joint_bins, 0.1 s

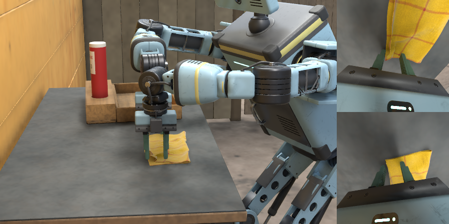R joints 135 13 -103 89 -77 80 7, 515 -17 27, 0 0 -100, -92 39 0, 40. L joints 128 30 -96 80 96 -88 -64, 599 180 26, 0 0 -100, -92 40 0, 40. Torso joints 332. Base. Camera 1214 1506 572, -42 -86 -28, -90 45 -1

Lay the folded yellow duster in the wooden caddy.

130 128 129 128 129 130 128 98 129 128 129 128 129 126 128 98 128 128 128 128
